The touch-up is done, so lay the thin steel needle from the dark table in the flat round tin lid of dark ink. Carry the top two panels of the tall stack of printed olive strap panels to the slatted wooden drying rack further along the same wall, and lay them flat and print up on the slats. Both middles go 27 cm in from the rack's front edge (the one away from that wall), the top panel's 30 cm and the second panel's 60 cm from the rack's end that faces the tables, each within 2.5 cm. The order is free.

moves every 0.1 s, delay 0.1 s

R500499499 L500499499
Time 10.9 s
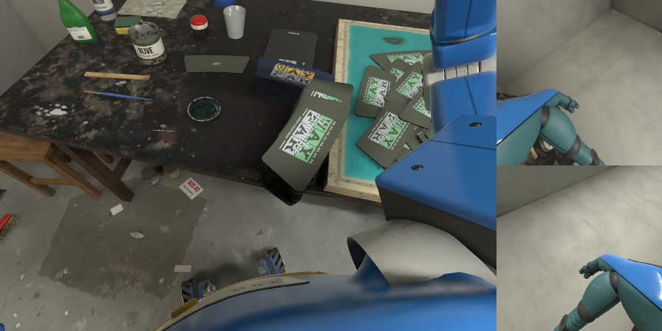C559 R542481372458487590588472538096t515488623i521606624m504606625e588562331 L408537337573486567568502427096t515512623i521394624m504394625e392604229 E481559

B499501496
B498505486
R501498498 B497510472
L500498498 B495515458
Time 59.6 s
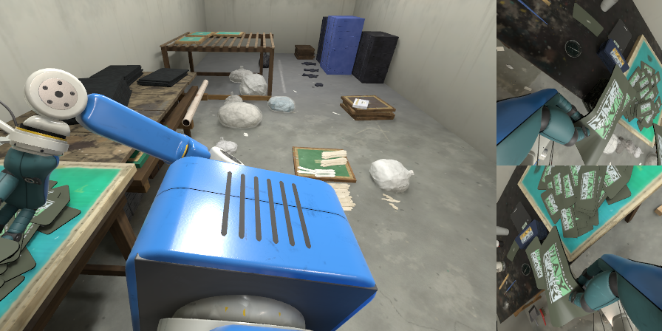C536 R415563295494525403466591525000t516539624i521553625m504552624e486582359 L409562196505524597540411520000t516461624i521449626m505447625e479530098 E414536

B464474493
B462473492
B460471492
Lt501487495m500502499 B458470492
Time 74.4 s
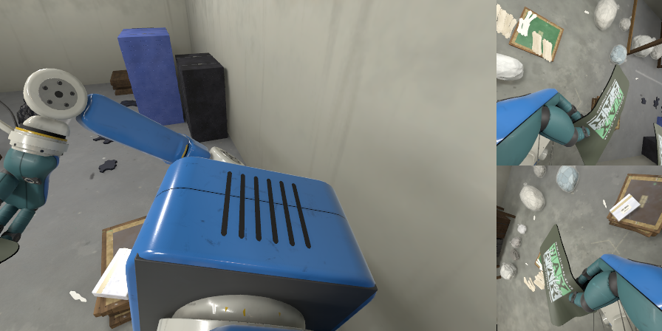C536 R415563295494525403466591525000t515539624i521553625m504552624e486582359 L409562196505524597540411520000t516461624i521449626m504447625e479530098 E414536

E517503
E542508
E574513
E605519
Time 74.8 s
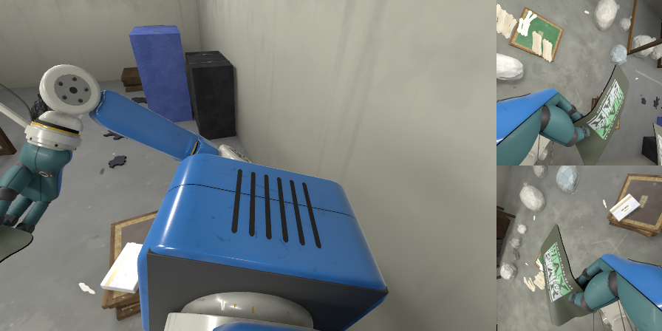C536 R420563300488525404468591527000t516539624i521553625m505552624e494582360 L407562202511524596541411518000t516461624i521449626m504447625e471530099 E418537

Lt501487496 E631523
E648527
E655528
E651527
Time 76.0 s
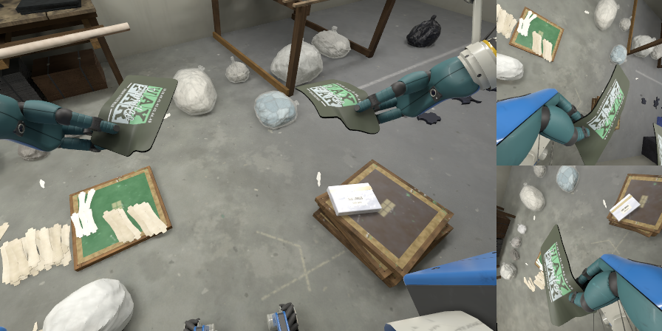C550 R549558331404525486518591538000t516539624i521553625m505552624e627577276 L451558317596524516528411465000t515461624i521449626m504447625e370525228 E492550

hold
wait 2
B503499500
B509499500
B517498500
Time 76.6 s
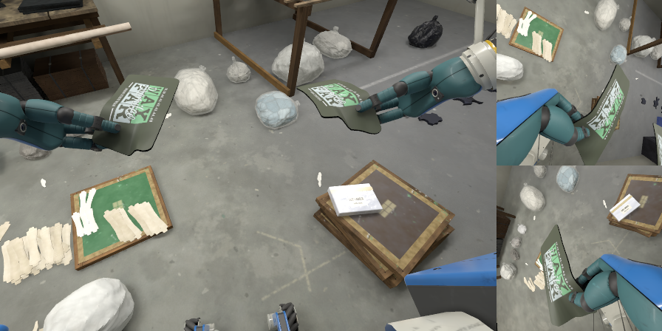C550 R550558331404525486518591538000t516539624i521553625m504552624e627578276 L452557317596524516528411465000t515461624i521449626m504447625e370525228 E492550

B524497501
B530496501
B536495501
B541495501
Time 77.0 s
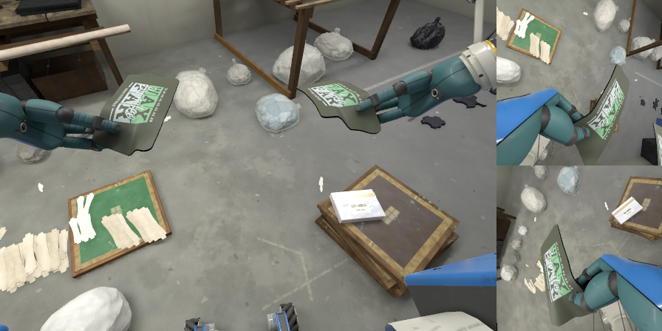C550 R550558332404525486518591538000t516539624i521553625m505552624e627577274 L452558317596524516528411465000t515461624i521449626m504447625e370525227 E492550

B547494501
B553494501
B557493501
B561492501
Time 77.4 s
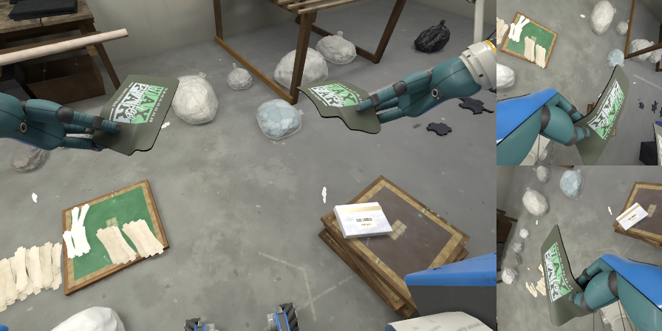C550 R549558332404525486518591538000t516539624i521553625m505552624e627578273 L451557317596524516528411465000t515461624i521449626m504447625e370525225 E492550

B564492502
B567492502
B569491502
B572490501
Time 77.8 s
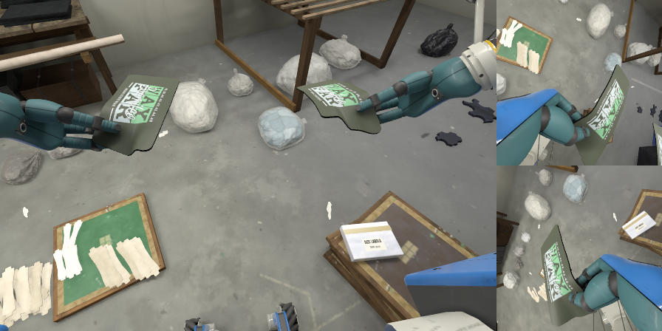C550 R550558331404525486518591538000t516539624i521553625m505552624e627577272 L452557317596524516528411465000t515461624i521449626m504447625e370525225 E492550

B573491501
B573491502
B572491502
B572491502
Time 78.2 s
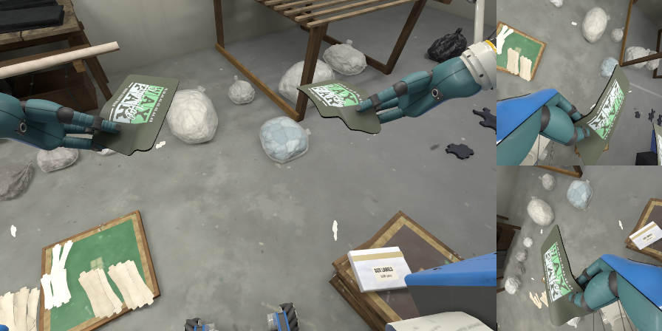C550 R550558331404525486518591538000t516539624i521553625m505552624e627577271 L452558317596524516528411465000t515461624i521449626m504447625e370525224 E492550

B570491502
B568491501
B564492501
B560493502
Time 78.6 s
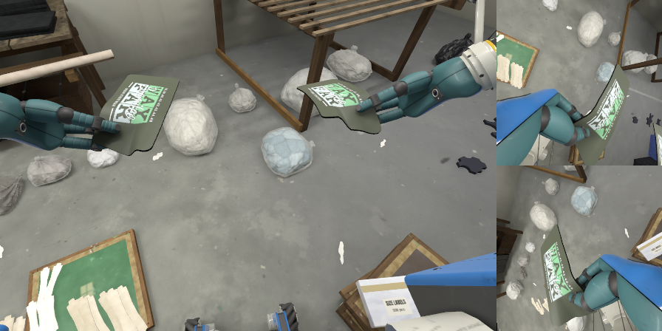C550 R550558331404525486518591538000t516539624i521553625m505552624e627577272 L452558317596524516528411465000t515461624i521449626m504447625e370525224 E492550

B556493502
B552493501
B548494501
B543495501
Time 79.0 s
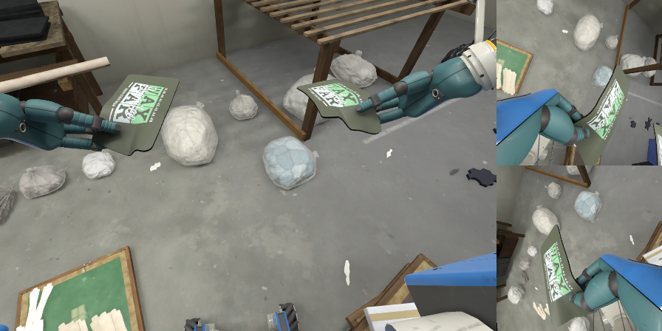C550 R550558331404525486518591538000t516539624i521553625m505552624e627577273 L452558317596524516528411465000t515461624i521449626m504447625e370525225 E492550

B536495501
B529496500
B523497500
B517498500
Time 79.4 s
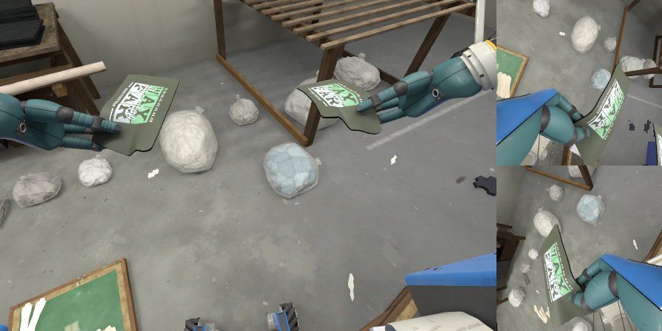C550 R550558331404525486518591538000t516539624i521553625m505552624e627577274 L452558317596524515528411465000t515461624i521449626m504447625e370525226 E492550

B510499501
Lt502486495 B504500500
B504500495
B510499486
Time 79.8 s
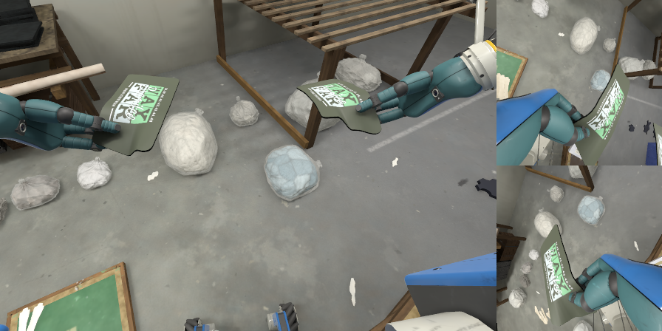C550 R550558331404525486518591538000t516539624i521553625m505552624e627577275 L452558317596524515528411465000t515461624i521449626m504447625e370525227 E492550

B518499478
B525499470
B531499462
B537498454
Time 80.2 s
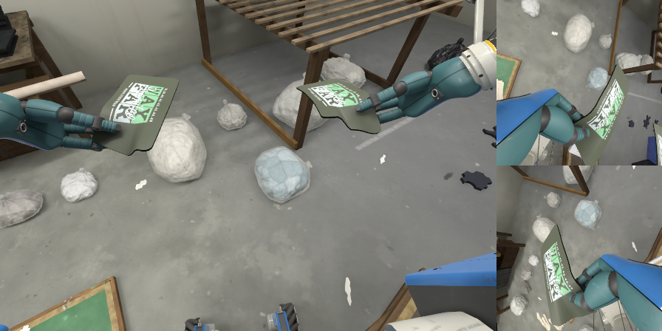C550 R550558332404525486518591538000t516539624i521553625m505552624e626577276 L452558317596524516528411465000t515461624i521449626m504447625e370525225 E492550

B542497448
B548496440
B552496435
B556496430
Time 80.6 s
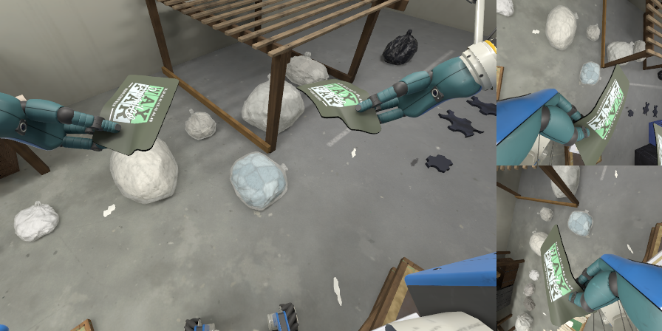C550 R550558332404525486518591538000t516539624i521553625m505552624e626578277 L452557317596524516528411465000t515461624i521449626m504447625e371525222 E492550

B559495426
B562495422
B565494419
B566494419
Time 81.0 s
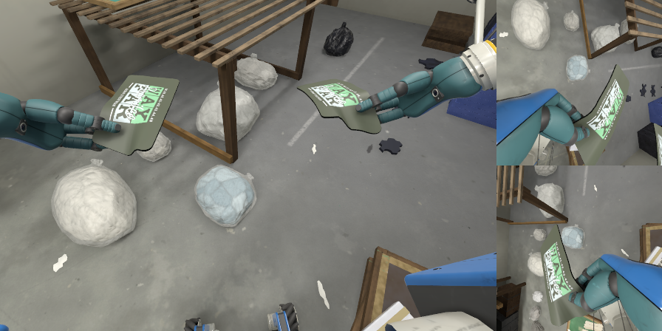C550 R550558331404525486518591538000t516539624i521553625m505552624e627578276 L452558317596524515528411465000t515461624i521449626m504447625e371525221 E492550

B567494417
B566494418
B565494419
Rt499511497i500493498m500497499 B565494419
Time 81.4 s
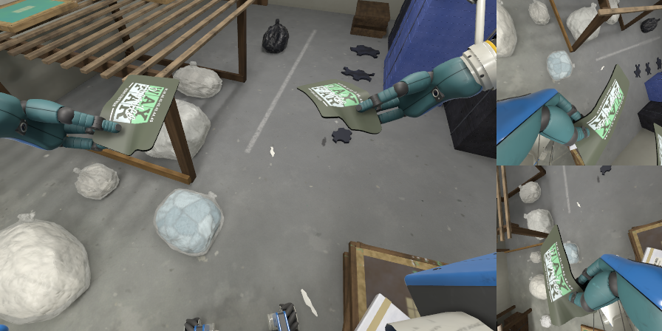C550 R550558331404525486518591538000t516539624i521553625m505552624e627578276 L452558317596524515528411465000t515461624i521449626m504447625e371525220 E492550

B561495423
B558495427
B556495430
B551496436
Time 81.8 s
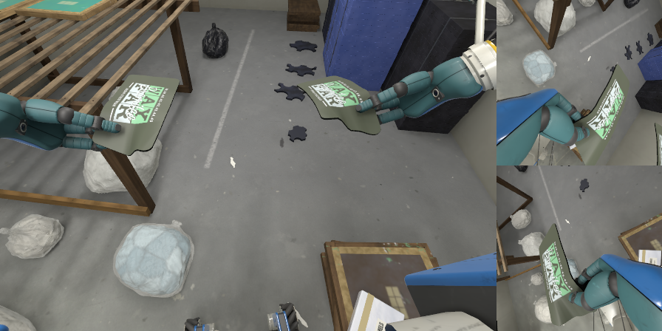C550 R550558331404525486518591538000t515539624i522552625m504552625e627578275 L452558317596524515528411465000t515461624i521449626m504447625e371525221 E492550

B547497441
B542497448
B536498455
B530499462
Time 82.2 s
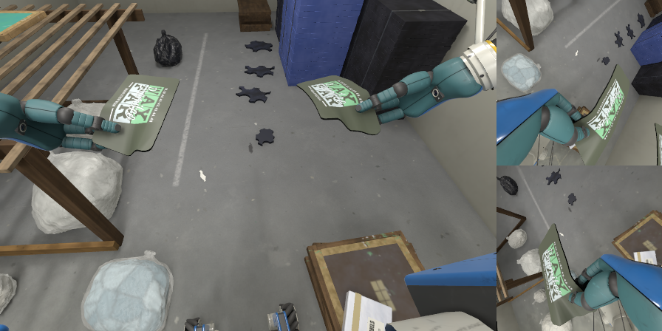C550 R550558331404525486518591538000t515539624i522552625m504552625e627577275 L452558317596524515528411465000t515461624i521449626m504447625e370525223 E492550

B524499470
B518499478
B510500487
B504500495
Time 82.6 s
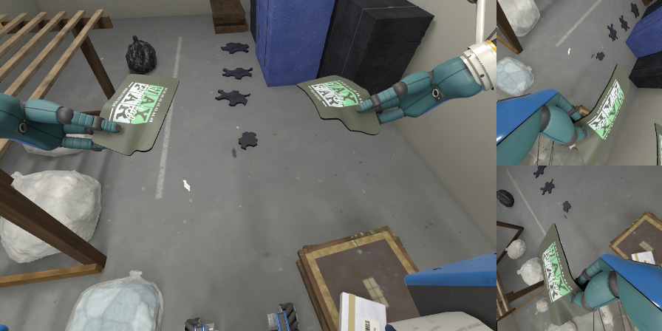C550 R550558331404525486518591538000t515539624i522552625m504552625e627577275 L452558317596524515528411465000t515461624i521449626m504447625e370525226 E492550

B503500500
B508500501
B514500501
Rt500511496i499495498 B520500501
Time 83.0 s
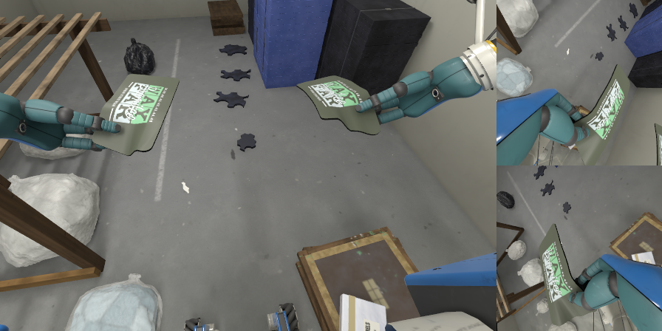C550 R549558331404525486518591539000t515539624i522552625m504552625e627578276 L452557317596524516528411465000t515461624i521449626m504447625e370525228 E492550

B525500501
B530500501
B535500501
B540500501
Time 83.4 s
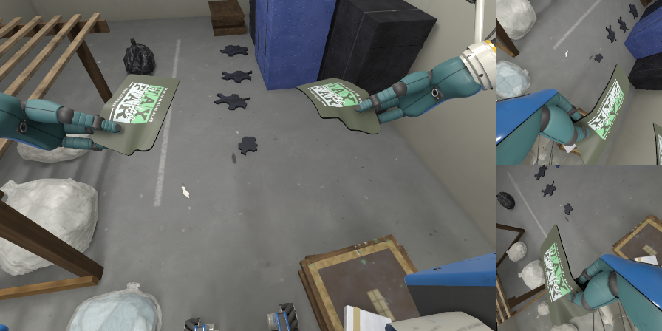C550 R549558332404525486518591538000t515539624i522553626m504552625e627577274 L451557317596524516528411465000t515461624i521449626m504447625e370525227 E492550

B544500501
B550500501
B554500502
B557500502
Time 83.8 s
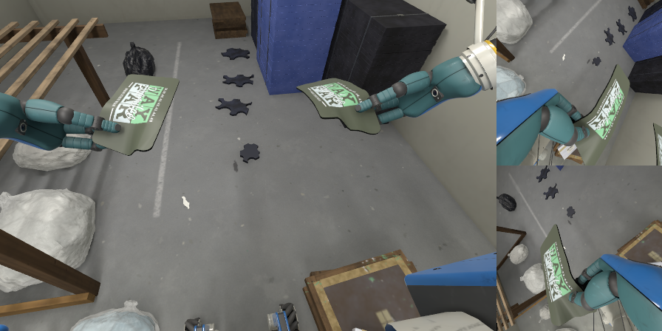C550 R549558332404525486518591538000t515540624i522553626m504552625e627578273 L451557317596524516528411465000t515461624i521449626m504447625e370525226 E492550

B560500502
B564500502
B566500502
B569500502
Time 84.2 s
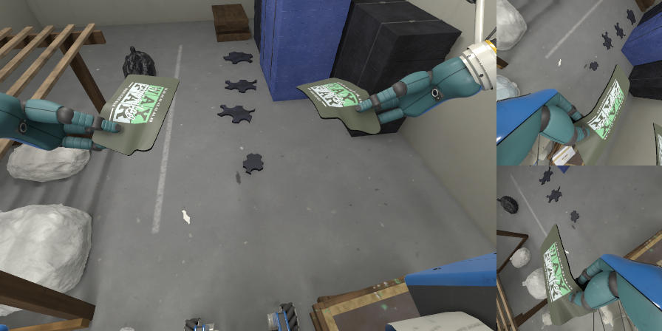C550 R550558331404525486518591538000t515540624i522553626m504552625e627577272 L452557317596524516528411465000t515461624i521449626m504447625e370525225 E492550

B571500502
B572500502
B574500502
B574500502
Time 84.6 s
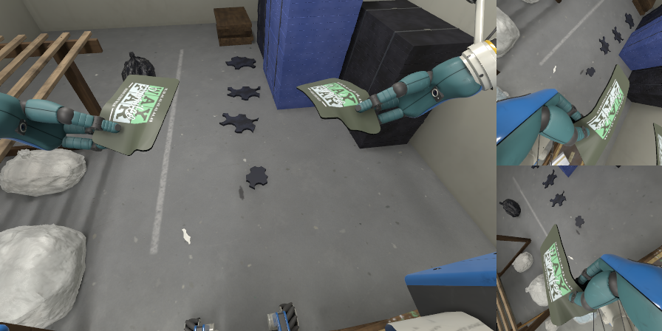C550 R550558331404525486518591538000t515540624i522553626m504552625e628577272 L452557317596524516528411465000t515461624i521449626m504447625e370525224 E492550

B575500502
B575500502
B574501503
B573501503
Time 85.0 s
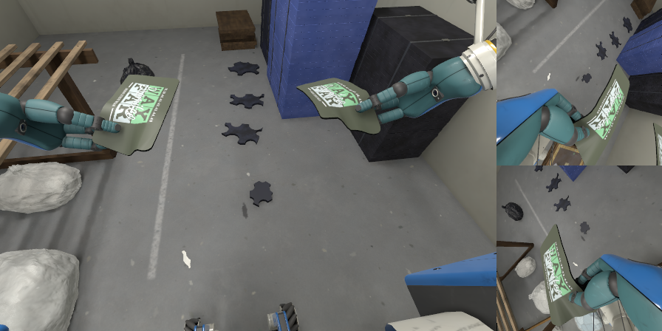C550 R550558331404525486518591538000t515540624i522553626m504552625e628577271 L452558317596524516528411465000t515461624i521449626m504447625e371525224 E492550

B572500502
B571500502
B569500502
B566500502
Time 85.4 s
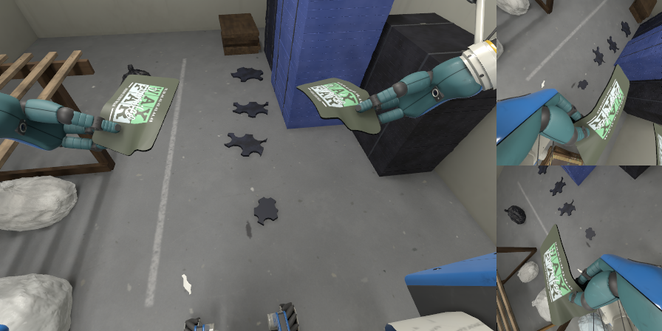C550 R550558331404525486518591538000t515540624i522553626m504552625e628577272 L452557317596524516528411465000t515461624i521449626m504447625e371525224 E492550

B562500502
B559500502
B555500501
B552500501
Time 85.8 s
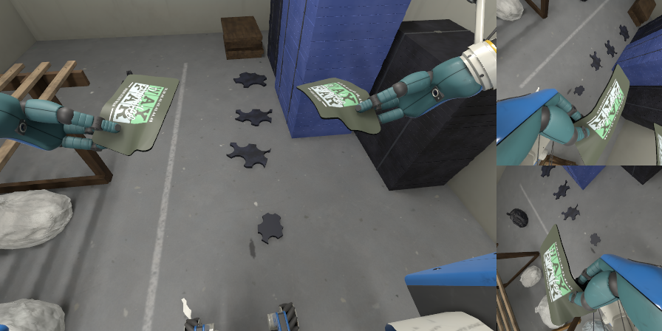C550 R550558331404525486518591538000t515540624i522553626m504552625e628577272 L452558317596524516528411465000t515461624i521449626m504447625e370525225 E492550

B547500502
B544500502
B539500501
B533500501
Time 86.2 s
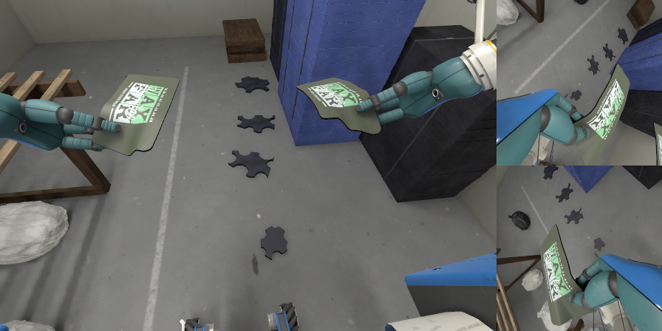C550 R550558331404525486518591538000t515540624i522553626m504552625e627577273 L452558317596524516528411465000t515461624i521449626m504447625e370525225 E492550

B528500501
B524500500
B518500500
B512500501
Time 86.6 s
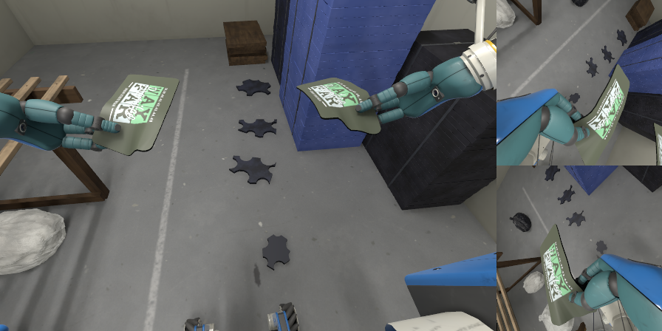C550 R550558331404525486518591538000t515540624i522553626m504552625e627577274 L452558317596524516528411465000t515461624i521449626m504447625e370525227 E492550

B507500501
hold
hold
hold
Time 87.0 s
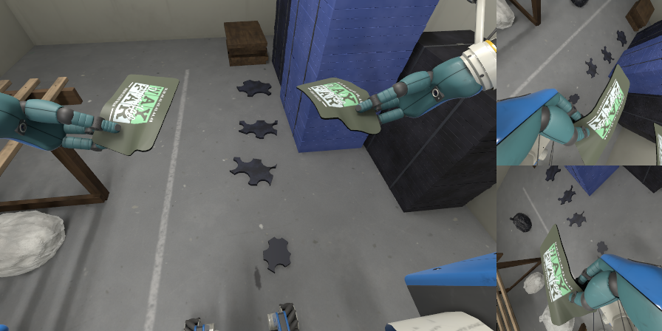C550 R550558331404525486518591538000t515540624i522553626m504552625e627577275 L452558317596524515528411465000t515461624i521449626m504447625e370525228 E492550

Rt501511496m500496498
hold
hold
hold
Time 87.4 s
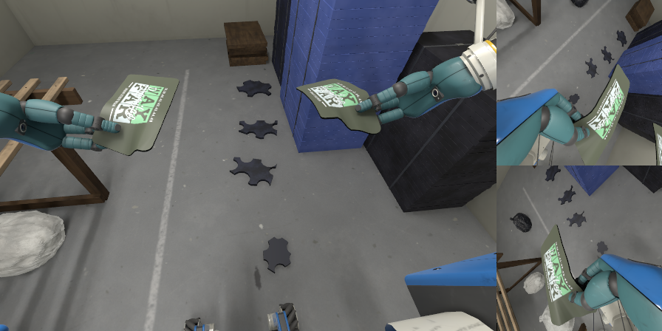C550 R550558331404525486518591538000t516540624i522553626m504552625e627577276 L452558317596524516528411465000t515461624i521449626m504447625e370525228 E492550

hold
B501500503
Lt503486494 B503501509
B506503516
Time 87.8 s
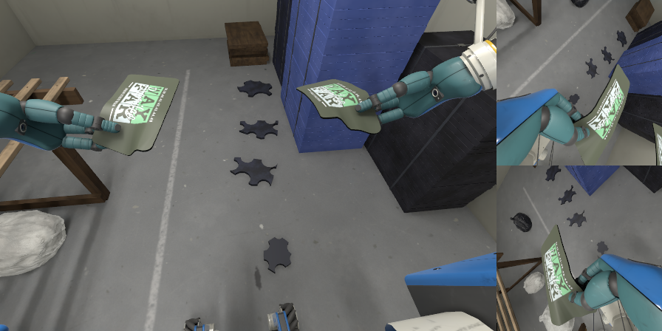C550 R549558331404525486518591538000t516540624i522553626m504552625e627578275 L452557317596524516528411465000t515461624i521449626m504447625e370525228 E492550

B509504523
B511504530
B514505537
B516507543
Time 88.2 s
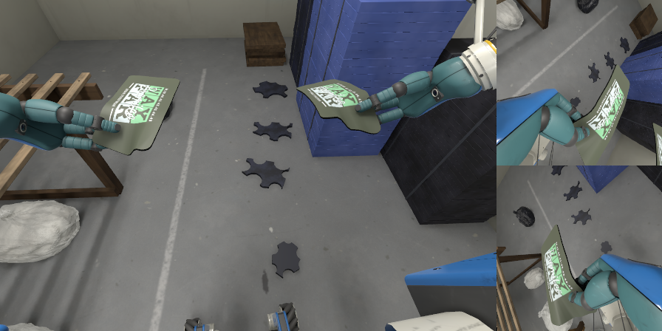C550 R549558331404525486518591538000t516540624i522553626m504552625e628577273 L451557317596524516528411465000t515461624i521449626m504447625e370525229 E492550

B518508548
B519508554
B521509560
B523510565
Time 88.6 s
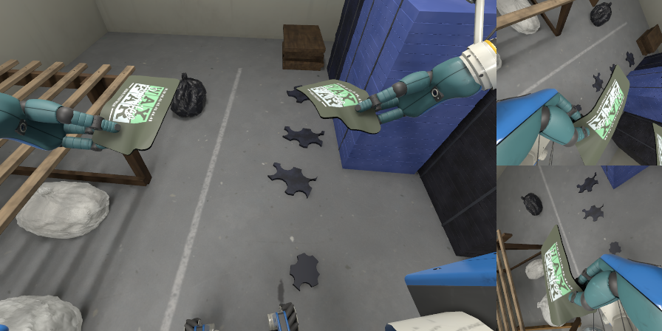C550 R549558331404524486518591538000t516540624i522553626m504552625e628577272 L451557317596524516528411465000t515461624i521449626m504447625e370525230 E492550

B525511570
B527511573
B528512577
B529513580
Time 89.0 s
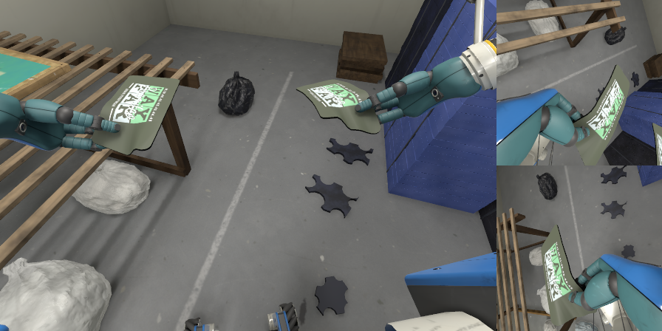C550 R549558331404524486518591538000t516540624i522553626m504552625e629577271 L451557317596524516528411465000t515461624i521449626m504447625e371525230 E492550

B529514582
B530514583
B530514585
B530514585
